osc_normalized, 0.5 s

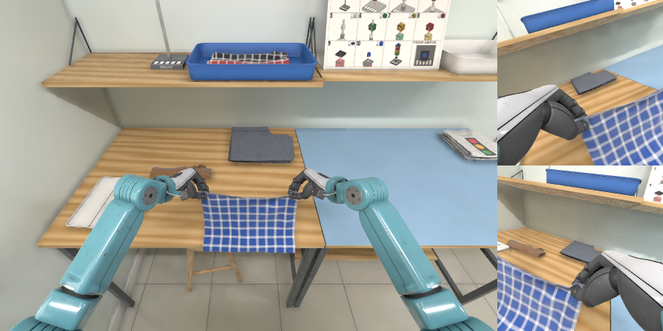R 549 -131 948, 8 52 -85, 99 1 10, 0, tips 16 41 122, 20 54 124, 4 53 123. L 548 132 949, 10 -43 -89, -99 0 -11, 0, tips 15 -43 123, 21 -54 125, 4 -53 124. Base. Head 0 43. Camera 123 0 1462, 73 0 -68, 0 -100 0

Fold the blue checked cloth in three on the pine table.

[0.114, -0.001, -0.115, 0.000, 0.015, 0.002, 1.00, 0.000, 0.000, 0.000, 0.000, 0.000, 0.000, 0.000, 0.000, 0.000, 0.119, 0.000, -0.118, 0.013, 0.003, -0.001, 1.00, 0.000, 0.000, 0.000, 0.000, 0.000, 0.000, 0.000, 0.000, 0.000, 0.000, 0.000, 0.000, 0.000, 0.000]
